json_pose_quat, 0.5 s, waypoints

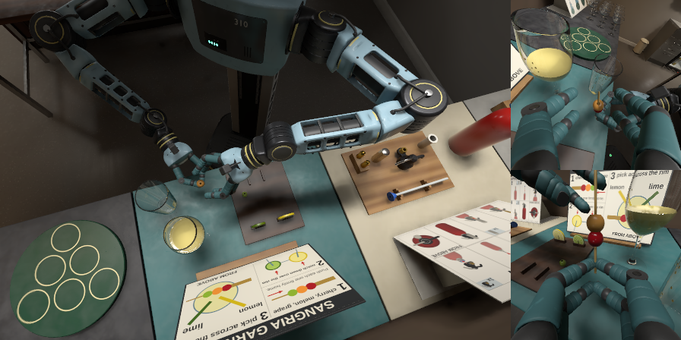R 480 35 88, 48 82 -31, 86 -50 -1, 0, tips 19 -6 130, 19 6 130, -19 2 128, -19 -8 129. L 490 80 189, 51 -64 -57, -62 -74 27, 49, tips 19 32 131, 19 -33 131, -19 -32 131, -19 32 131. Camera 620 229 795, -32 -7 -95, -34 94 5
{"right": {"position": [0.480, 0.035, 0.088], "rotation": [0.295, -0.702, -0.401, -0.509], "gripper": 0.000, "thumb": [0.019, -0.006, 0.130], "index": [0.019, 0.006, 0.130], "middle": [-0.019, 0.002, 0.128], "ring": [-0.019, -0.008, 0.129]}, "left": {"position": [0.490, 0.080, 0.189], "rotation": [0.269, 0.851, -0.245, 0.378], "gripper": 0.049, "thumb": [0.019, 0.032, 0.131], "index": [0.019, -0.033, 0.131], "middle": [-0.019, -0.032, 0.131], "ring": [-0.019, 0.032, 0.131]}}

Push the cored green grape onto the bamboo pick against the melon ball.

{"right": {"position": [0.480, 0.036, 0.088], "thumb": [0.019, 0.019, 0.114], "index": [0.019, -0.032, 0.096], "middle": [-0.019, -0.030, 0.101], "ring": [-0.019, 0.026, 0.103]}, "left": {"position": [0.450, 0.160, 0.124], "rotation": [0.173, 0.858, -0.338, 0.346]}}
